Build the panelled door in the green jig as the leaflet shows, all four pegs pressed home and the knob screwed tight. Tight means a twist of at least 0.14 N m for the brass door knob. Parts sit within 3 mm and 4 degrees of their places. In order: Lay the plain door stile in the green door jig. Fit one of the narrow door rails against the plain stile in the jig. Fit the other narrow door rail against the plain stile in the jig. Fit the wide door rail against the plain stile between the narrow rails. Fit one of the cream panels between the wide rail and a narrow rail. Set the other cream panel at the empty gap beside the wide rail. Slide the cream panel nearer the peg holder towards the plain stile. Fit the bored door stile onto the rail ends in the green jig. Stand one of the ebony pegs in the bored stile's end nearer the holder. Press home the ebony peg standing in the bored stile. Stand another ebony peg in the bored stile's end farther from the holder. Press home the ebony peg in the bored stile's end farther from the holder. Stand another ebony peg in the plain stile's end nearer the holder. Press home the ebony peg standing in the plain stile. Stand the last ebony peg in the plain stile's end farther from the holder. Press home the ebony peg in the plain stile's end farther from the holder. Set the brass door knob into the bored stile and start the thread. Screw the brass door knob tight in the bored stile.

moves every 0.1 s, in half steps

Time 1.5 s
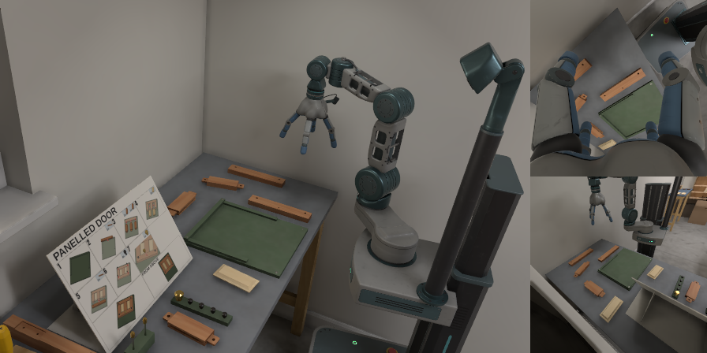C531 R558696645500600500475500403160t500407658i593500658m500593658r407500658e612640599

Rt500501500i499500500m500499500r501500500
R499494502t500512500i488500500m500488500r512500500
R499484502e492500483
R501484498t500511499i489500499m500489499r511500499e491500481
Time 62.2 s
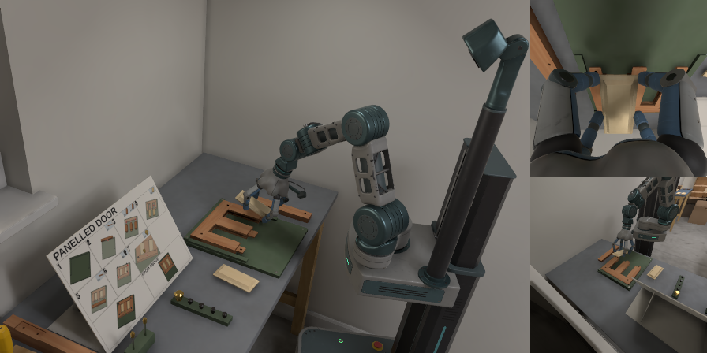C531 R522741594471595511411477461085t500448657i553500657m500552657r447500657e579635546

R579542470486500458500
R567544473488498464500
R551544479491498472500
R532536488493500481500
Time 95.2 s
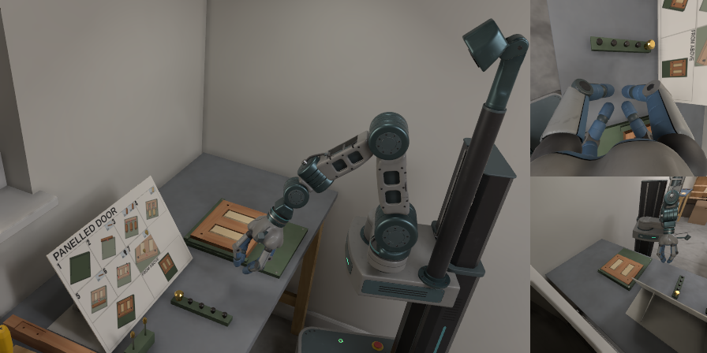C531 R507738518454587485464497593024t500477657i520500657m500520657r476500657e588631523

R481500410486496496500t500501500i499500500m500499500r502500500
R484500423488496497500t500505499i497500498m500497498r507500498
R488500444492496499500t500507498i494500497m500494497r509500497e491512487
R491500465496498500500t500501501i504500501m500504501r501500501
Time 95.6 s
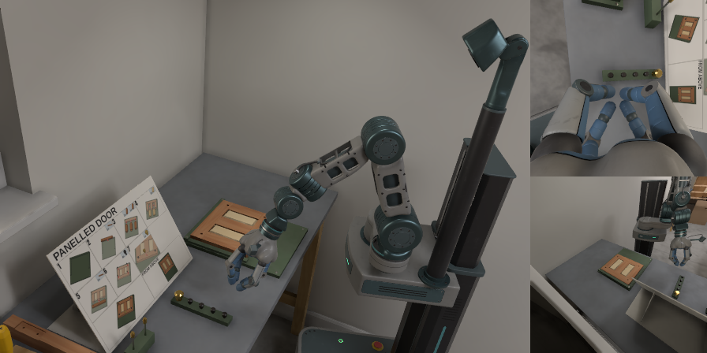C531 R504738501457587477461505592015t500480656i515500655m500515655r481500655e585633519

R498500484t500499501i502500501m500502501r499500501
Rt500496502i506500503m500507503r494500503
Rt500499501i504500502r498500502
Rr499500501
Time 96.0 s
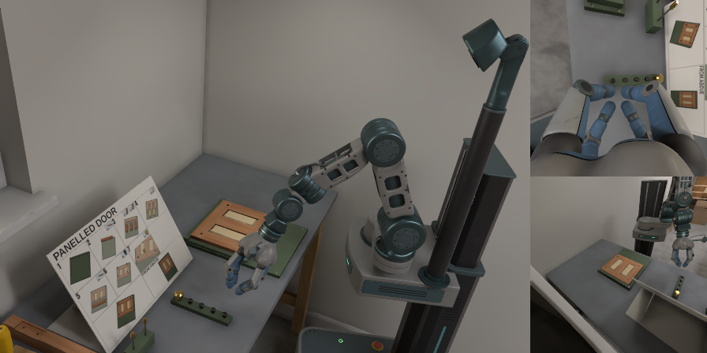C531 R504738499457587476461506592022t500479658i520500657m500520657r479500658e585633519

hold
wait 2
R495508496503500493500
R489518491510500483500
R480530482516500470500
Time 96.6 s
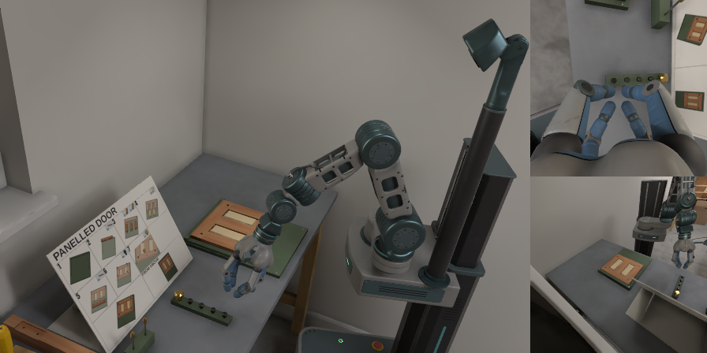C531 R502741498465591480461505592022t500479658i520500657m500520657r479500657e581634518

R475538473522500462500
R473546472523500458500
R475548473523500460500
R482548481518500471500
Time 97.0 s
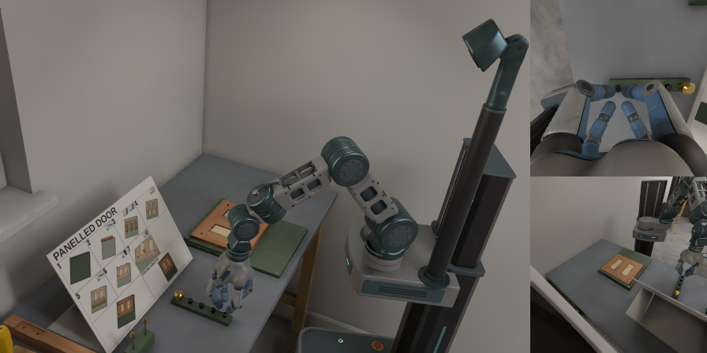C531 R498751492493600496462501593022t500479658i520500657m500520657r479500657e562644511

R491544487511500481500
R496534494506500492500
R496526498502500496500t500505500i495500500m500495500r505500500
hold
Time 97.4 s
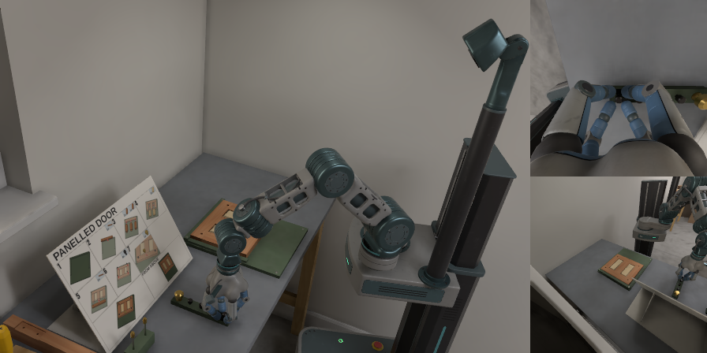C531 R497758491501600500462500593018t500481658i519500658m500518657r481500657e553651507

Rt500506500i495500500m500495500r505500500
Rt500506500i495500500m500495500r505500500
R500500500t500506500i495500500m500495500r505500500
Rt500502499i498500499m500499499r501500499
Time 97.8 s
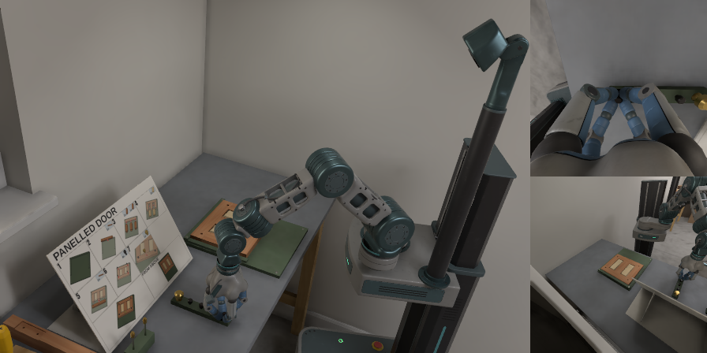C531 R497758491500600500462500593010t500486659i515500658m500515659r485500658e553651507

Rt500505496i492500495m500492495r508500495
Rt500510494i485500491m500485491r515500491
Rt500513493i482500489m500481489r519500489
Rt500512494i483500490r517500490
R500500500
hold
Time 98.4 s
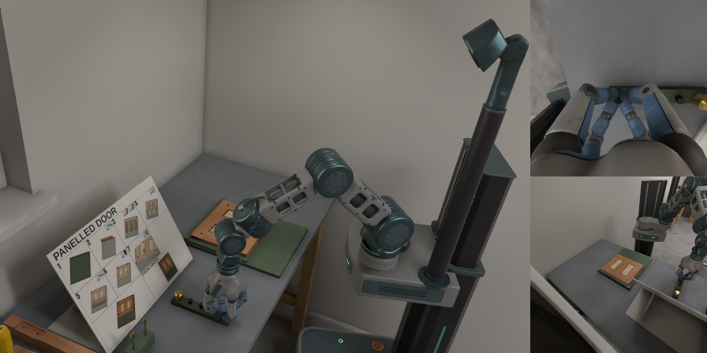C531 R497758491500600500462500593008t500487657i513500657m500514657r486500657e553651507

hold
R500488500
R500474504
R503458523499500506500
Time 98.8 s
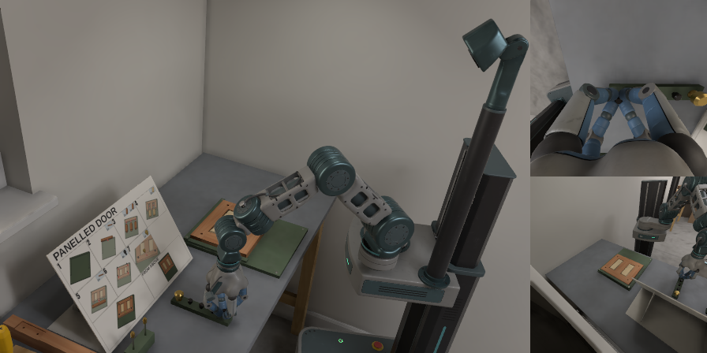C531 R497754492500600500462500593008t500487657i513500657m500514657r486500657e554650508

R507450547497500512500
R513456578494500519500
R517468604493500525500
R519476614494500524500
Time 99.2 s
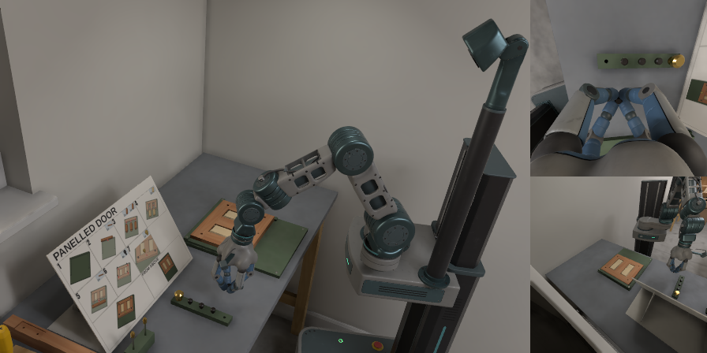C531 R499746510484599495463498593008t500487657i513500657m500514657r486500657e566639517

R518478616496500518500e550470549
R515484612498500510500e530484544
R515486608
R511490606503500493500
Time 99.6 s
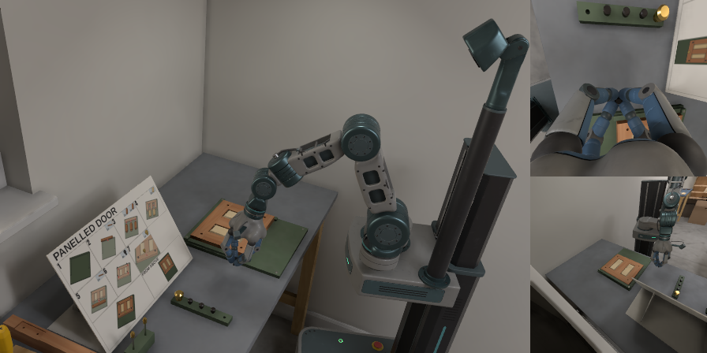C531 R503742534478597494463497593008t500487657i513500657m500514657r486500657e573635527

R510494605505500485500
R510496603505502478500
R509498601507502475500
R507506587506500476500
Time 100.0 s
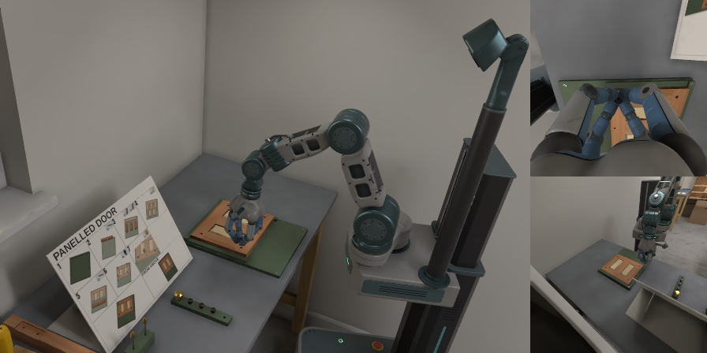C531 R505742556493600498463499593008t500487657i513500657m500514657r486500657e567635535

R506514569506500481500
R504522539505500489500
R502524516
R501516503
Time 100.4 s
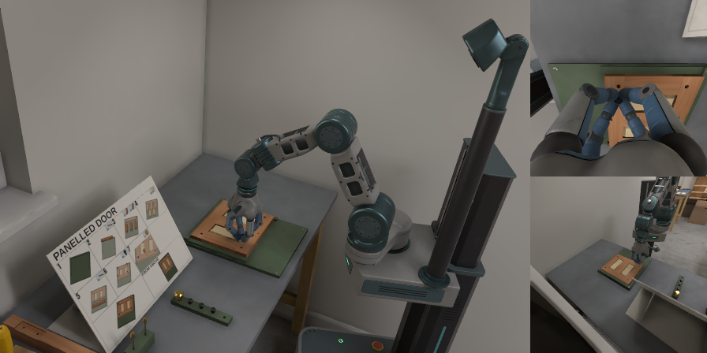C531 R506746563500600500463500593008t500487657i513500657m500514657r486500657e560638540

R502504501500500500500
hold
R500500500
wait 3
R498510495
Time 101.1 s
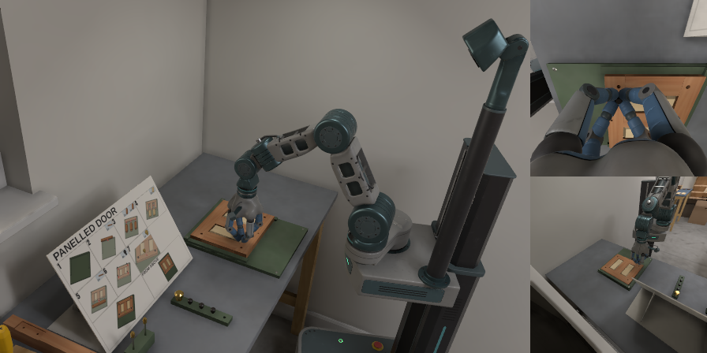C531 R506746563500600500463500593008t500487657i513500657m500514657r486500657e559638541

R495520491
R495522491
R498518495
R501516498
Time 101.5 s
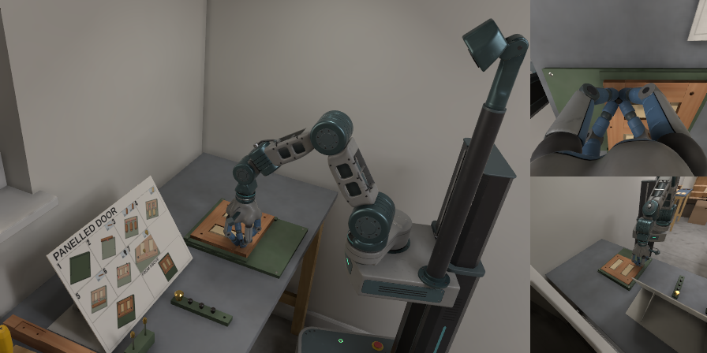C531 R506751562500600500463500593008t500487657i513500657m500514657r486500657e557640541

R500514500
hold
hold
hold
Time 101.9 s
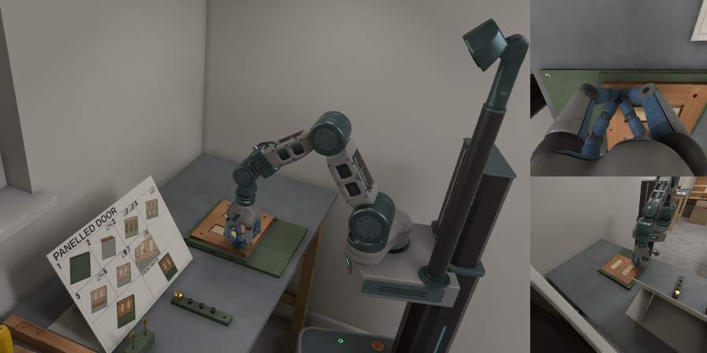C531 R506752562500600500463500593008t500487657i513500657m500514657r486500657e556640541

R500506500t500517490i476501485m500475484r524501485
R500510500t500518489i473501483m500472482r527501483
R500512500i473501482m500472481
R499514502t500514492i479501487m500478487r521501488e497508501
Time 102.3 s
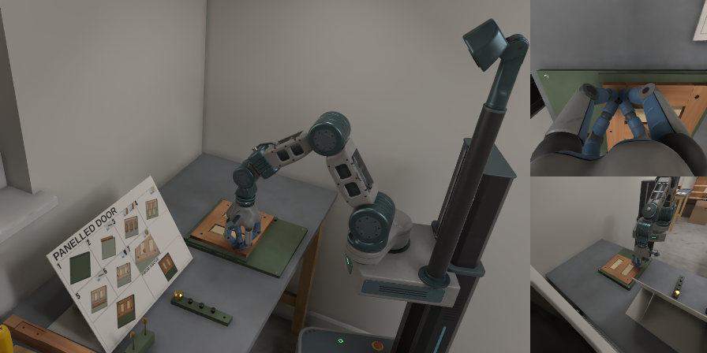C531 R506754562500600500463500593007t500487657i513500657m500514657r486500657e556641541

Rt500505497i493500496m500492496r507500496e501510498
R500506500t500499500i501500500m500501500r499500500
Rt500497500i503500500m500503500r497500500
Rt500497500i503500500m500503500r497500500
hold
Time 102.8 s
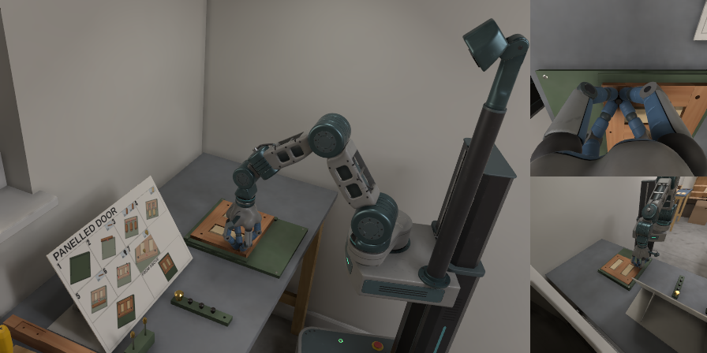C531 R505754562500600500463500593012t500485656i515500656m500516656r484500656e556642541

R500504500
R500494500i502500501m500502501
R500484500t500497501m500503501r497500501
R500478500t500505498i491500496m500491496r509500496
R500482500t500513493i480500489m500480489r520500489
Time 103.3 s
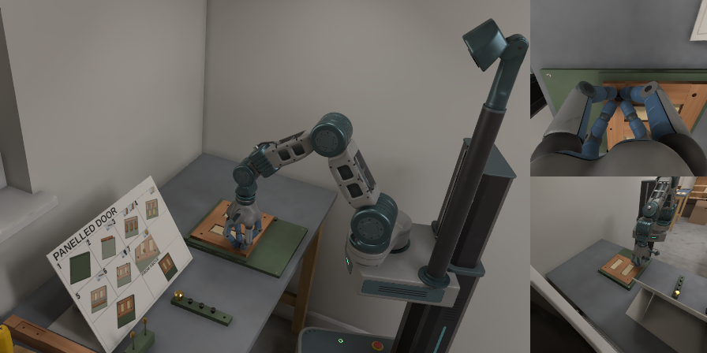C531 R506751562500600500463500593014t500483657i516500656m500517656r483500656e558641540

R500490500t500501499i498500499m500498499r502500499
Rt500505498i492500496m500492496r508500496
Rt500498501i501500501m500501501r498500501
Rt500505498i492500496m500491496r508500496
Rt500500503i501500503m500501503r498500504
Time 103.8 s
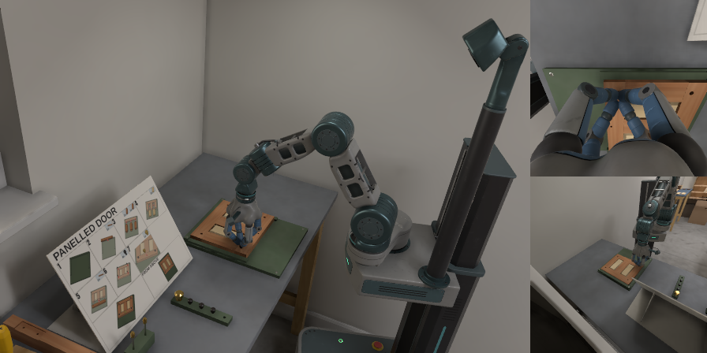C531 R506750562500600500463500593005t500488655i510500654m500511655r489500654e558640540

hold
Rt500501502i500500502m500500502r499500503
Rt500505500i497500501m500496501r503500501
Rt500506499i495500500m500495500r505500500
Rt500506499i495500500m500494500r506500500
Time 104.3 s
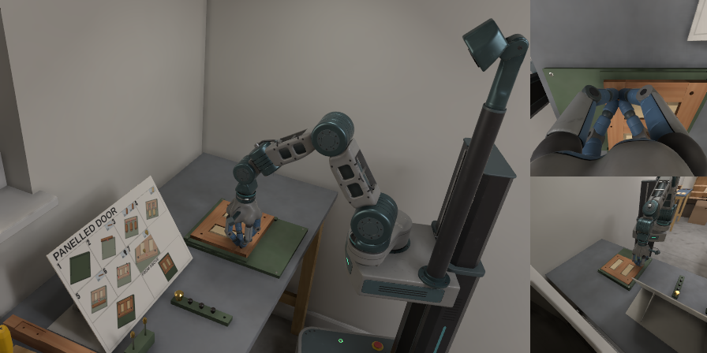C531 R506750562500600500463500593005t500489659i511500658m500512659r488500658e558640540

Rt500503499i497500499m500497499r503500499
Rt500507497i492500496m500492496r507500496
R499506502m500491496r508500496
R499512502r508500496
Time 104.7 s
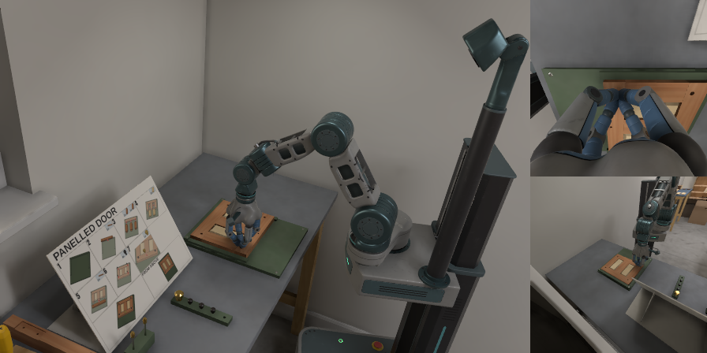C531 R505751562500600500463500593003t500489659i511500659m500511659r489500658e558640540

R500514500m500492496
R501520498t500509496i489500495m500489495r511500495
R501524498
R500526500m500489495
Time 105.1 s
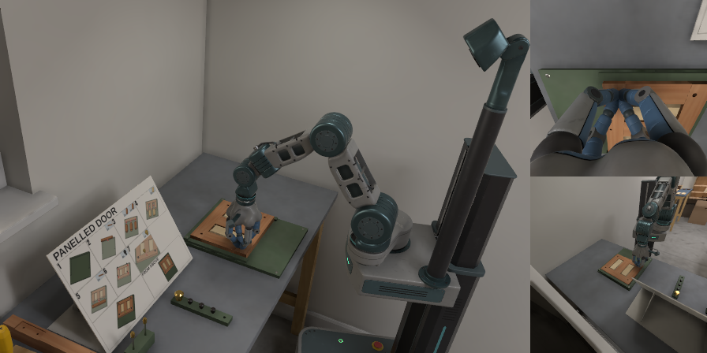C531 R505752562500600500463500593002t500490659i510500659m500510659r490500658e557641541

R500520500
hold
hold
R500506500
R501492498t500507497i492500496m500492496r508500496
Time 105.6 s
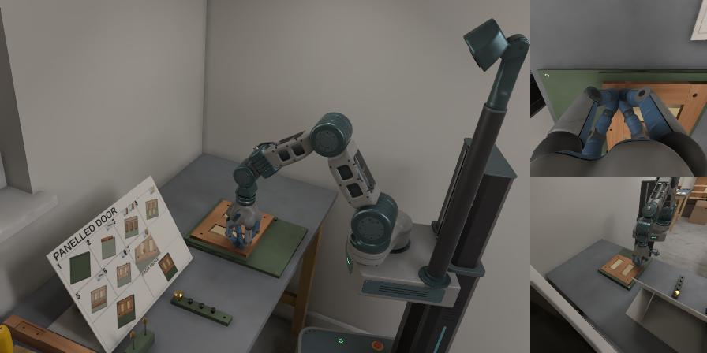C531 R506752562500600500463500593002t500489659i510500659m500510659r490500658e557641541

R499468488498500504500t500503498i496500498m500496498r503500498
R495446472497500512500t500496499i504500499m500504499r495500499
R493448438492500523500t500489499i511500499m500511499r489500499
R489466407489500530500t500491499i509500499m500509499r491500499
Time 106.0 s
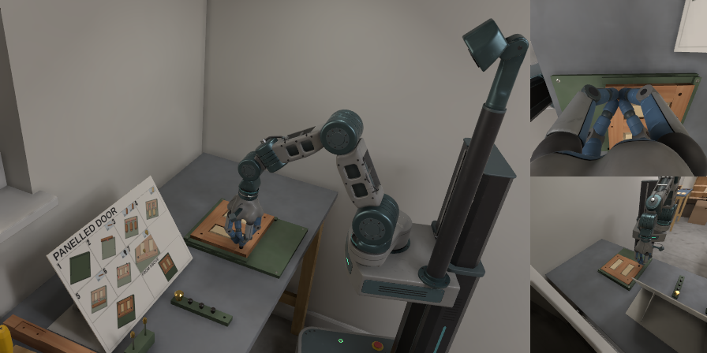C531 R504744555491600497463499593010t500485658i514500658m500514658r486500658e565636537

R486478395487500534500m500507499
R485484392488500532500
R486488395488498527500
R485492397487498523500
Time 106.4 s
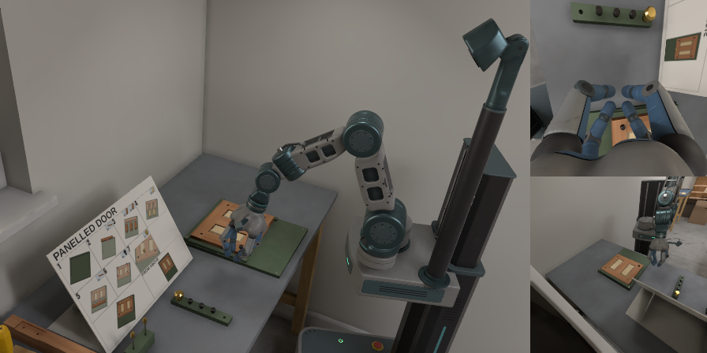C531 R501740532469594489463499593022t500479658i520500658m500521657r480500657e576633528

R484494399487500518500
R485496401488500517500
R486496410490498513500
R489498423491498509500e506508476
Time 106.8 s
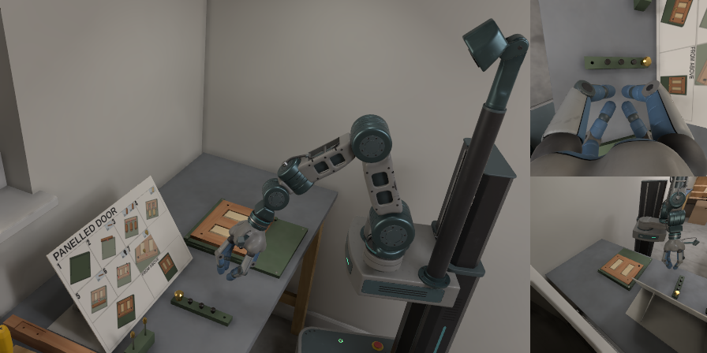C531 R497738511458589481462502593023t500479658i520500658m500521657r479500657e578633522

R492498446492498507500e503512484
R496500465
R496498485
R497500497
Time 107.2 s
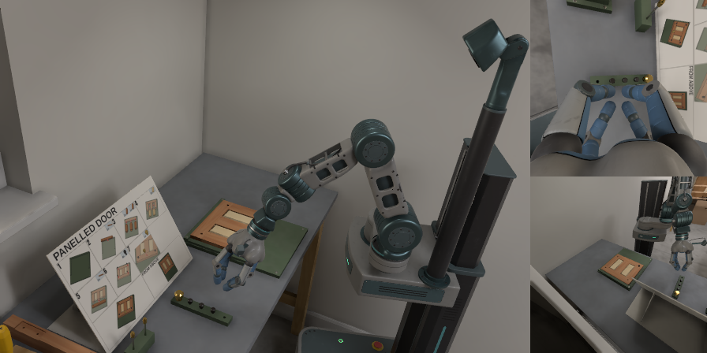C531 R495738502455587478461504592023t500479658i520500658m500521657r479500657e579635520

hold
hold
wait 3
R495508496503500493500
R489518491508500482500
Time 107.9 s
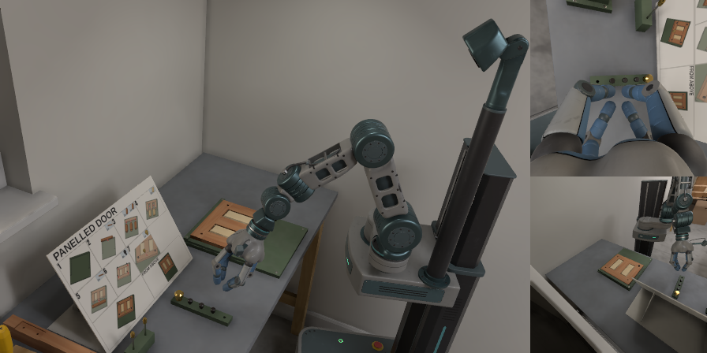C531 R495739502457588479461504592023t500479658i520500658m500521657r479500657e578635519

R480530482516500470500
R476538476520500461500
R475546473522500457500
R474550475521500459500
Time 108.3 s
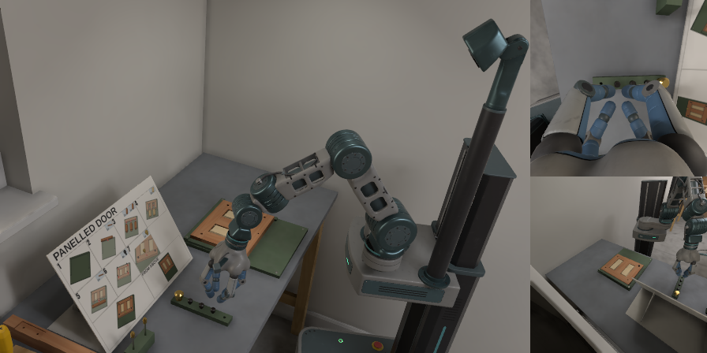C531 R491747498482598491462502593023t500479658i520500658m500521657r479500657e562643514

R482548481517500468500
R490542489512502479500
R495534496504500491500
R496526498502500496500t500506500i494500500m500495500r505500500
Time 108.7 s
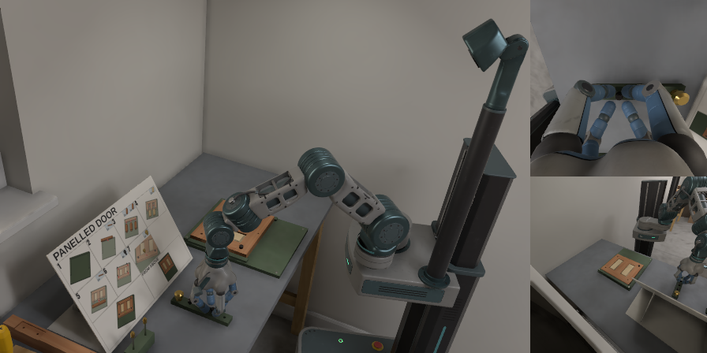C531 R489756495500600500463500593023t500479658i520500658m500521657r479500657e548653510

R498514499500500500500
Rt500506500i494500500m500495500r505500500
Rt500506500i494500500m500495500r505500500
Rt500506500i494500500m500495500r505500500
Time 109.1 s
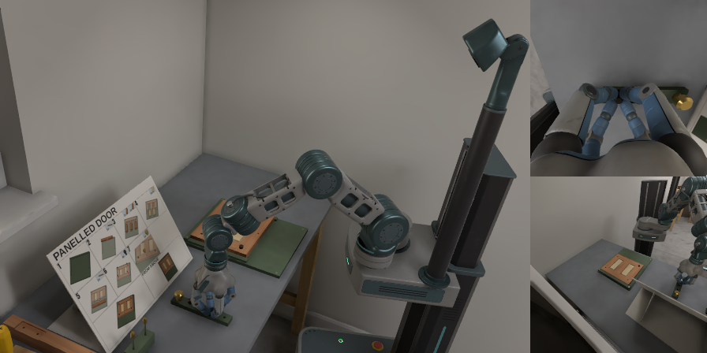C531 R489758495500600500463500593012t500486658i515500658m500516658r484500658e547654510

Rt500503498i495500497m500496498r504500498
Rt500507495i488500493m500489494r511500494
Rt500511492i482500488m500482489r517500489
Rt500512493i482500489m500482489r518500489
